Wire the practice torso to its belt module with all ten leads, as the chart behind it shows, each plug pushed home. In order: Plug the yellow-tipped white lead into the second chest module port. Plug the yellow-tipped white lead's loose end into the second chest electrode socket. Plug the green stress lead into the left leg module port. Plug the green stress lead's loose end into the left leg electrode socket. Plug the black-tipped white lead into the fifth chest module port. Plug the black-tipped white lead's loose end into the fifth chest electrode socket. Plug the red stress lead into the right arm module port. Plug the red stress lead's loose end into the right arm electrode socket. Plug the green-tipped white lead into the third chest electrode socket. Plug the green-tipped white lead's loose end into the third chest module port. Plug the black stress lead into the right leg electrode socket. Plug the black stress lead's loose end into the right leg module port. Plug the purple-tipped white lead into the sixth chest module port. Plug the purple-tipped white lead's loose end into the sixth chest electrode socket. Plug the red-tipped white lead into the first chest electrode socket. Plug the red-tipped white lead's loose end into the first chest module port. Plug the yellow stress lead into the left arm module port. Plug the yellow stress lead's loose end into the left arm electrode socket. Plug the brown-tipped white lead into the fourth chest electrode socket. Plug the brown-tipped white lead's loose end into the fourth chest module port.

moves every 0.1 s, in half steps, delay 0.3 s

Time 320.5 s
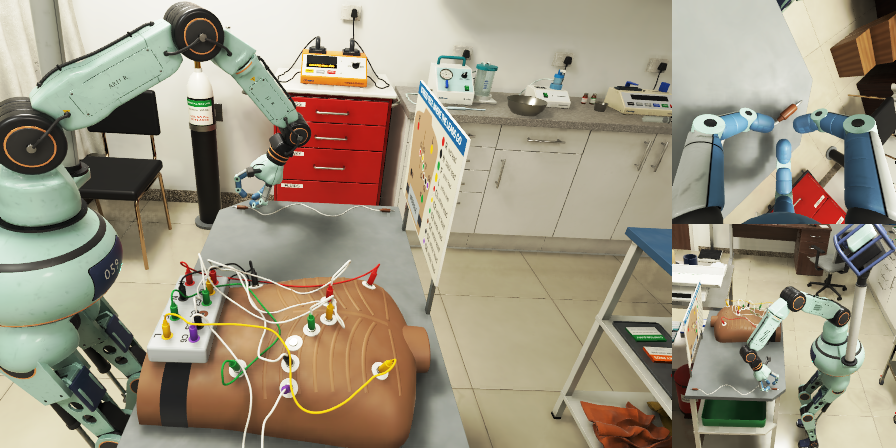C530 R445647534451587499456476587025t500479633i517510632m482510633e426532498

R486522500
R488522500
R493520500
R498516501
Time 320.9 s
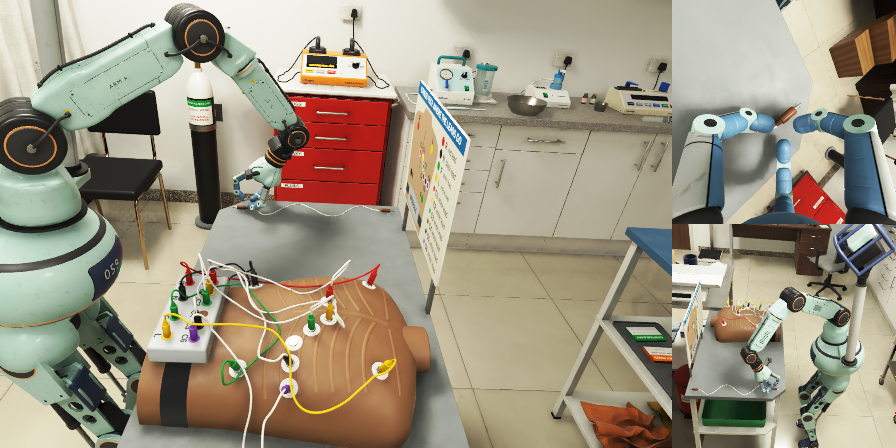C530 R444649534450587500456475586025t500479633i517510632m482510633e426532498

R500508500
hold
hold
R497504499t500505500i496498500m504498500
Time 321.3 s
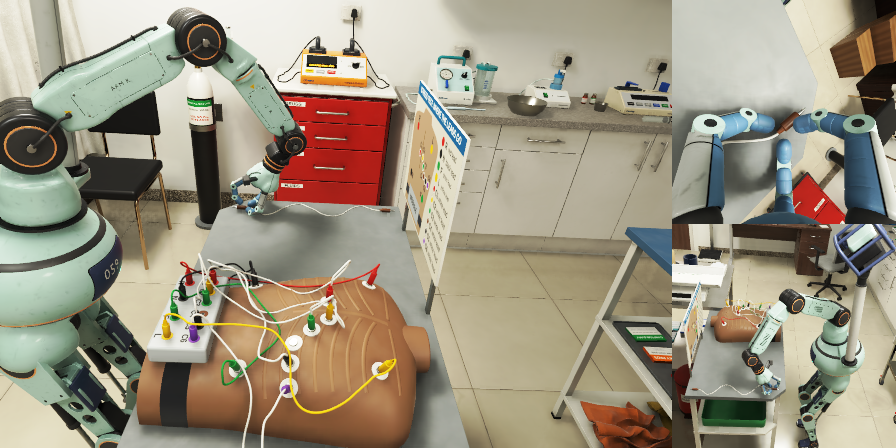C530 R442653534450586500457475587024t500480632i517510632m482510632e427534499

R497506499
R497506499501500502500i496498500
R498506501t500504500i496498500m503497500
R498508501t500503501i496498501m503497501
Rt500504501i498499501m503497501
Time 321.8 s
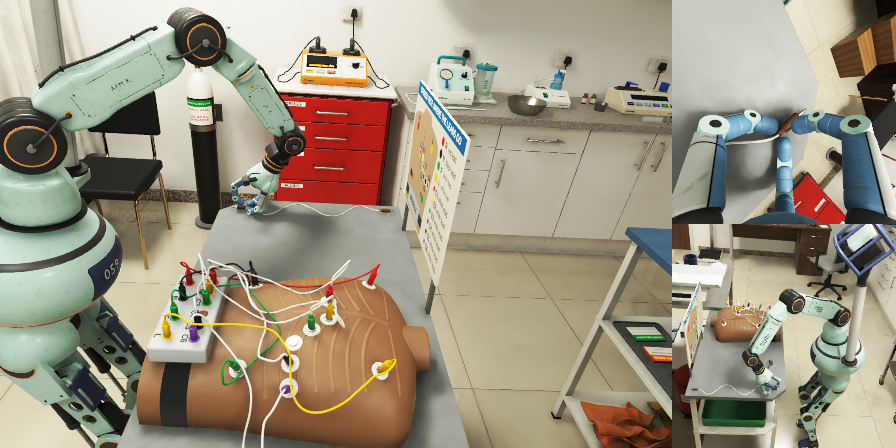C530 R442653534450587500456475587016t500484632i514508632m486509632e427534499

Rt500504500i500500501m504497500
R500510500t500505500m504497500
Rt500500499m504497500
Rt500501499i498499500m501499499
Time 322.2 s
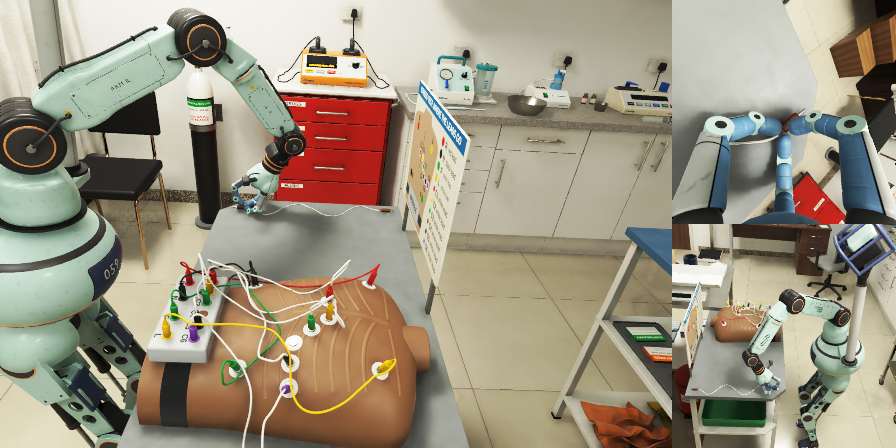C530 R442653534450586500457474586009t500489633i513507632m489506633e427535499

R497508499t500503498i495497498m504497497
Rt500504498i494497497m504497496
R497506499
R498498501
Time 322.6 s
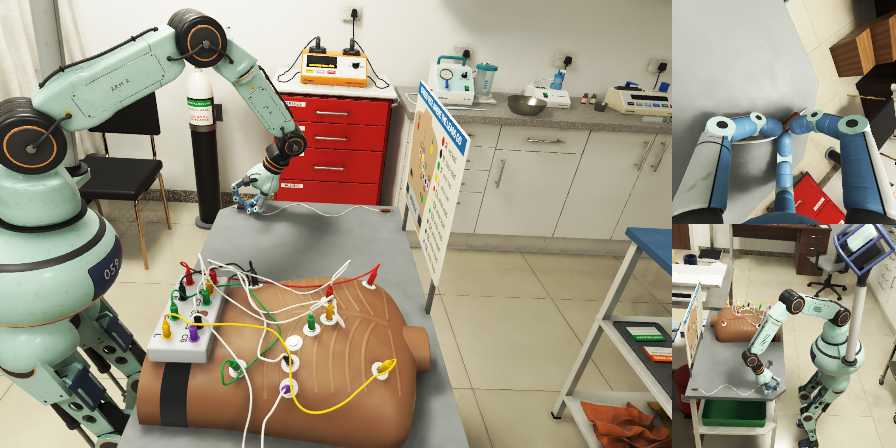C530 R442653534450586500457474586008t500490632i514507632m491506633e427535499

R500488500i496498499
R500480500
R500476500t500504497i498499499m505496496
R500476500t500505497i497498498m506495495
R500476500i496498498m507495495
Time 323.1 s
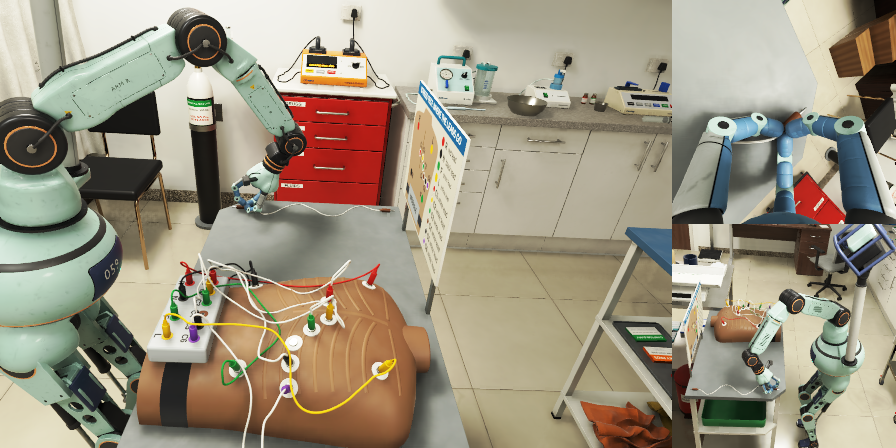C530 R442652534449586500457474586004t500490632i509505630m492506632e427534499

R500480500
R500486500i499500500m505495496
Rt500505497i498499499m506494495
Rt500506497i497499499m507494495
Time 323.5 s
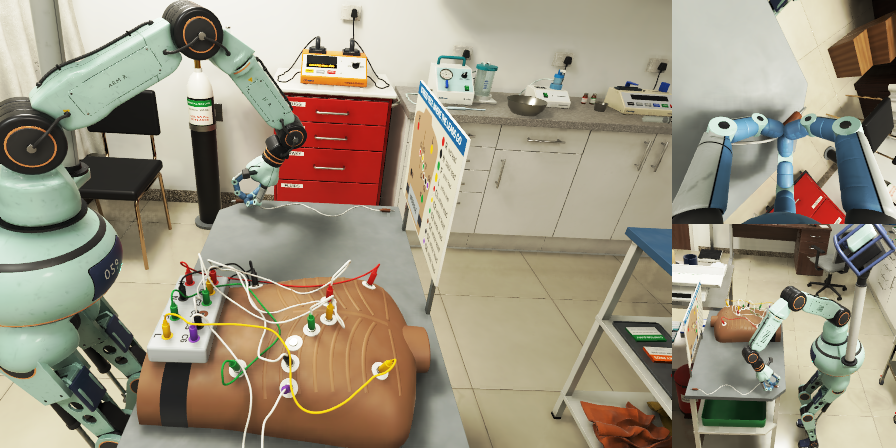C530 R442647534450586500457474586002t500491632i507504629m493506632e425531498

Rm507494494
Ri497498499
Rt500506496
hold
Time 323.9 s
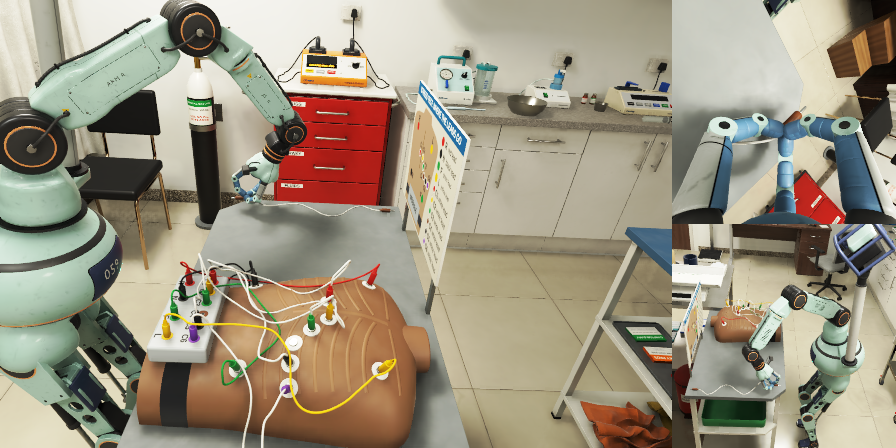C530 R442645534449586500457474586001t500492632i507504629m493506633e425530497

Ri497498498m508493494
hold
R502496499
R502480496
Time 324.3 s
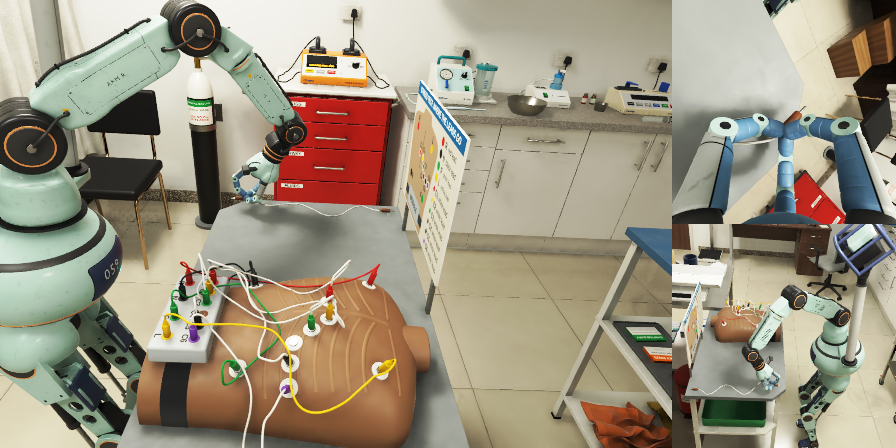C530 R442645534449586500457474586001t500492633i507504630m493507633e425530497

R503464489
R505450474498504497500
R509442457496506493500
R513438438495510489500
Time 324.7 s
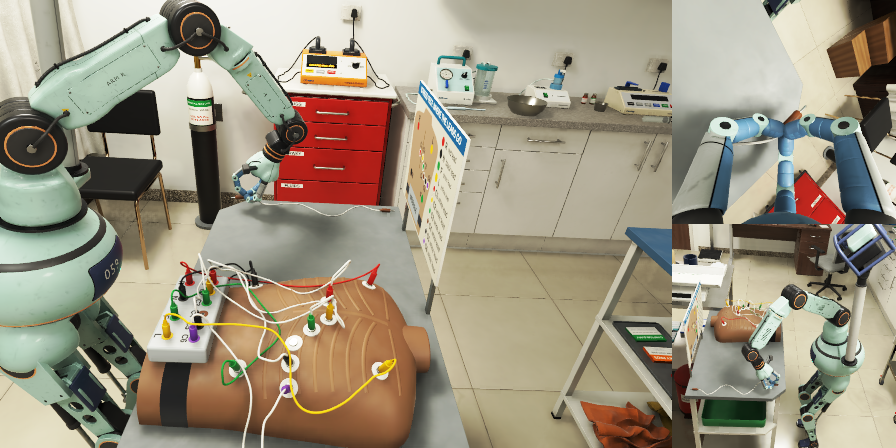C530 R443643534449586500457474586001t500492633i507504630m493507633e424528497

R516440424492514486500t500507496i496498498m508492493
R519444417489518483500
R521450412488520481500t500508495i495497497m510492492
R522456406487522480500t500509494i493496495m511491490
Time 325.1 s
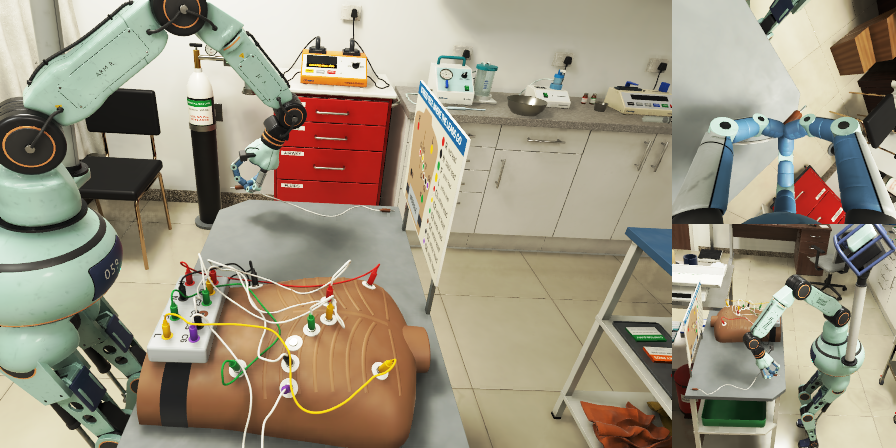C530 R445631525454589501460478589001t500492633i507504630m493507633e420517489

R521460405486522478500
R520464407485524476500m511490490
R522466406484526474500
R523468404483526473500
